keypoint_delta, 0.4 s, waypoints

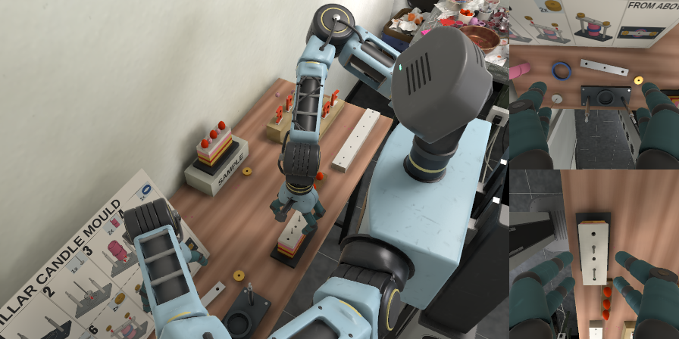R 72 856 538, 0 100 0, -85 0 53, 50, tips 19 -33 131, 19 33 132, -19 34 131, -19 -34 131. L -180 770 339, 0 100 0, 52 0 86, 112, tips 19 66 131, 19 -66 131, -19 -66 131, -19 66 131. Base. Camera 974, -3 78 63, 100 3 0

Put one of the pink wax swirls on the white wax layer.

R500473515482500511517501484t500510499i500489499m500489500r500511500 L500500500i500499500m500499500r500500500 B500500500
